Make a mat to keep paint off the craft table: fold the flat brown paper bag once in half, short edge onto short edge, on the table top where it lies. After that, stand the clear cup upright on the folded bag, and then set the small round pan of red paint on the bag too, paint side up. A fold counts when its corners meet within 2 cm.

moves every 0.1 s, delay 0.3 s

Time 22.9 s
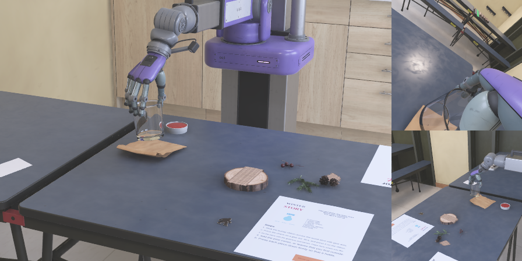C521 R465638646500600500443500418073t516507622i521595622m503593623r487590619l472590604e488589695

R499522502
R500514501
R500509501
R500506501
R500506501
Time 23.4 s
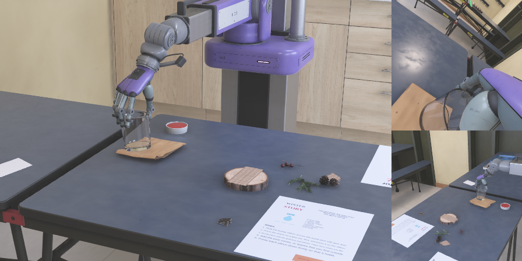C521 R458650654500600500438500421073t515507622i521595622m504593623r487590619l472590604e483600701

hold
hold
hold
Rt499506500i499499500m501496500r500499500
Rt501500500i500499500m500501500r500501500
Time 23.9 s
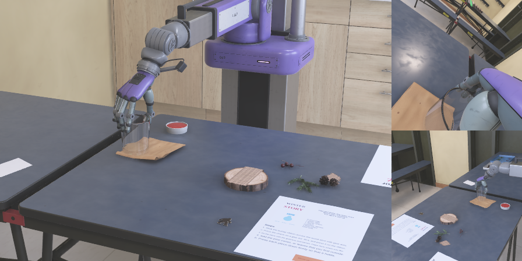C521 R458652654500600499438499421073t515507622i522596621m504593623r488590619l472590604e483602701

Rt500499500i500501500l500501500
R500501501r500501500
Rt500499500i500501500m500501500r500501500l500502499
Ri500501500m500502500r500502500
Rt500495500i500505498m500505500r500506500l500504498
Rt500489500i500507497m500508500r500510500l500508496
Rt500487500i499505498m500509500r500510501l500508496
Rl500507496
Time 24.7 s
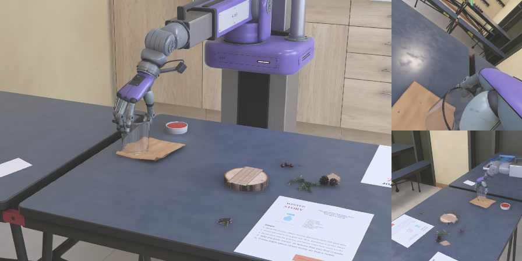C521 R458653654500600500438500421078t515504622i522598621m504595623r487592619l472592603e483602701

hold
Rr500503499
hold
hold
R500483501
R501466502500502500500
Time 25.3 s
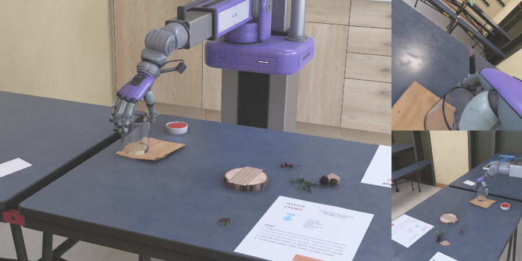C521 R458653654500600500438500421093t515490622i521604619m504605623r487603620l472602598e483602701

R507456512500508500500
R513461523500516500500
R520479536500525500500
R523498543500531500500
R526511548500533500500
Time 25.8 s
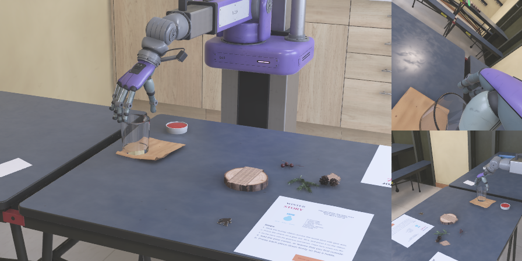C521 R459643655500600500435500424093t515490622i521604619m504605623r487605619l472602598e485594702

R526515548501534500500
R526516549501534500500
R526517548501534500500
R525522546501532500500
R523530541501529500500
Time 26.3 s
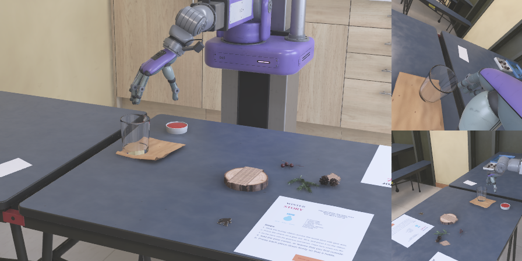C521 R471641675500600499407500463093t515490622i521604619m504605623r487605619l472602598e503592713

R515535529501520500500
R508535516501511499500
R502524506
R501511502
hold
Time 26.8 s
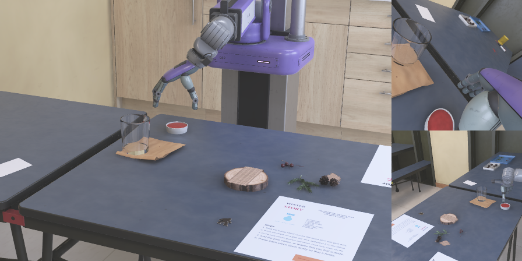C521 R482653694499600499401499511093t515490622i521604619m504605623r487605619l472602598e516602720

R500500501500501500500
hold
R499499501500500500500
hold
R500500501t500502500i500498501m500499500r500497500l500499501
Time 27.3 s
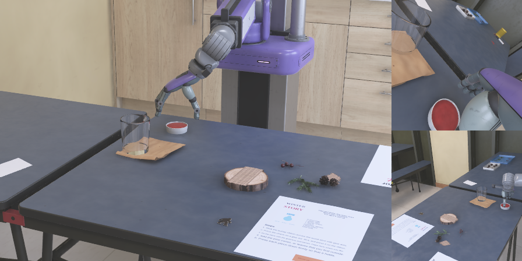C521 R483660696500600500401500515093t515490622i521604619m504605623r487605619l472602598e517607720

R500507500t500506500i500495502m500495500r500494500l500497502
R500513499r500494500
R499517499t500506500m500495500r500494500l500497502
R499517499t500505500i500496501m500495500r500495500l500497502
R499514500i500496501m500495500r500497500l500496502
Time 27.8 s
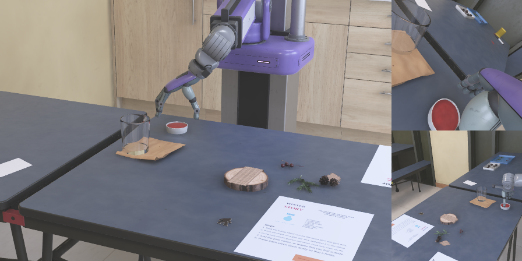C521 R483660696500600500401500515093t515493622i521602619m504603623r487602619l472601599e517608720

R499510500t500503500i500499500m500499500
Rt500508501i500497501m500499500
R500502501t499500500i500501500m500499500
R500500501t499500500i500498501m501500500
Rt500496500i500499500m500499500
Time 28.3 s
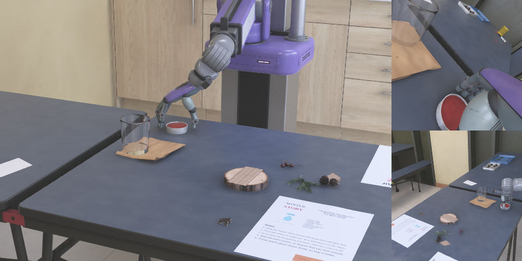C521 R483668695500600500401500515082t515500622i521596621m504596623r487596619l472595602e516614719

Rt500498500
Rt500502500i500498501m500497500r500496500l500497501
Rt500504500i500495501m500495500r500494500l500496502
Rm500495500l500497501
Rt500504500i500495501m500495500r500494500
Ri500496501m500495500r500494500l500497501
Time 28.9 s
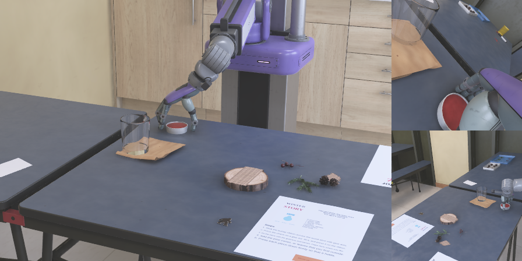C521 R483669695500600500401500515078t515501622i521594622m504594623r487594619l472593603e516614719

Rt500503500i500494500m500495500r500494500l500496501
Rt500503500m500495500r500495500
Rt500503500i500497500m500495500r500495500l500499500
Rt500503500i500495500m500495500r500495500l500502500
Rt500503500i500494500m500495500r500495500
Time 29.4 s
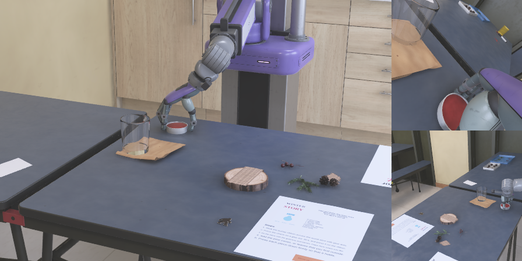C521 R483669695500600500401500515064t515507622i521585623m504586623r488585619l472588604e516614719

Rt500501500m500499500r500495500
Ri501500500l500497501
Rt500507499i500499500m500499499l501494502
Rt500511499i500496500m500497499l501491502
Rt500513498i499493500m500495499l500491502
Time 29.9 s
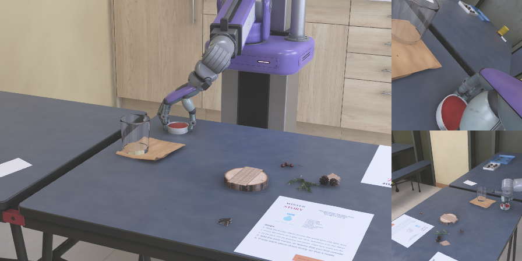C521 R483669695500600500401500515057t515509622i521580623m504582623r488577619l472589604e516614719

Rr500498500
Rt500512498i500491499m500493499l500496501
hold
Rt499511498r500497500
hold
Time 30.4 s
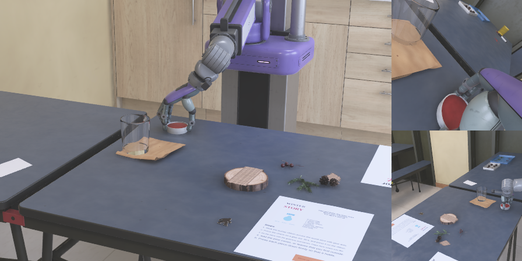C521 R483669695500600500401500515055t516512622i521581623m504583623r487577619l472578607e516614719

hold
R500488500
R499475498500502500500
R499465487500508500500
R498464473500516500500
R497474457500525500500
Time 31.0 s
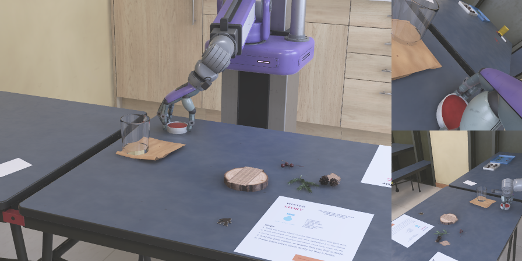C521 R483667695500600500401500515055t516512623i521580622m504582623r487576620l472577607e516613719

R495486447500531500500
R494497442500534500500
R493503443500533500500
R491515454500526500500t498512498i499491500r501497499
R489525468500518500500
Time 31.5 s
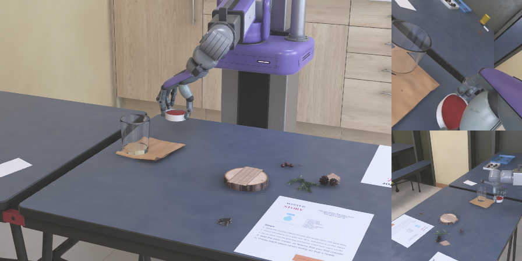C521 R482654681500600500410500543055t516512623i521580622m504582623r487576620l473577607e513603697

R490527484500509500500
R492522494
R496515500499500500500
R498510501
R499506502
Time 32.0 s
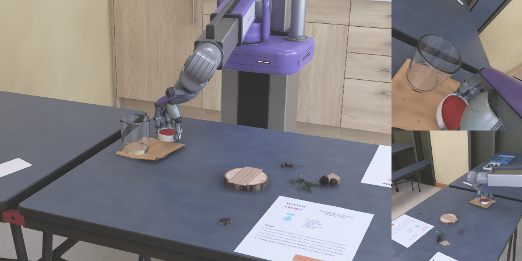C521 R477662660500600501434499575055t516512623i521580623m504582623r488576619l473577607e504610667

R499503501
R500501501
hold
hold
hold
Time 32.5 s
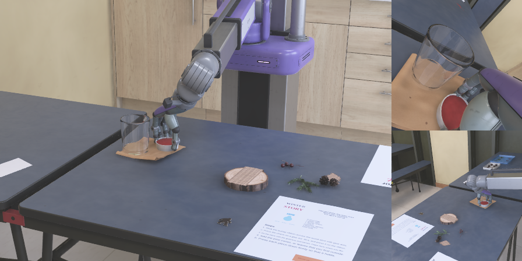C521 R476668660499600500434500575055t516512623i521580623m504582623r488576619l473577607e503615666

Rt499506499i500496500m500497500r500499500
Rt501500500i500501500m501500500r500499500
Rt500499500m500501500r500501500l500501500
hold
Rt499499500i500501500m500501500r500502500l500502500
Rt499499500m500501500l500502500
Rt499495499i500505500m500505500r500505500l500505499
Rt500493499i500508500m500508500r500512500l500509498
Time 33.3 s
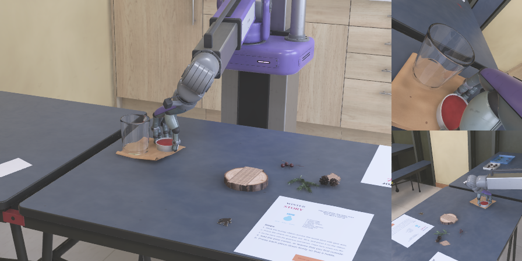C521 R476668660500600500434500575058t516510623i521582623m504584623r487577619l472577607e503615666

Rt500492499i500510499m500511500r500515500l500513496
Rt500492500i500510498m500511500r500512500l499514495
Rm500507500r500509500
Rm500503500r500506500
Rl500502499
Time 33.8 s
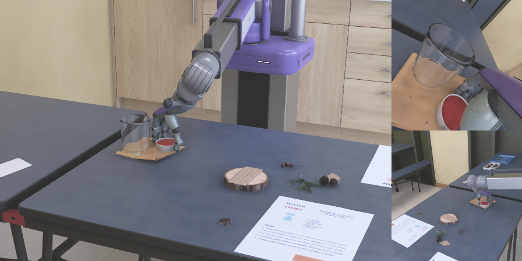C521 R476668660500600500434500575076t515502622i521591622m504593623r487590619l472589604e503615666

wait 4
R499498501
R500492501
R501482502
R503467504
R504452506
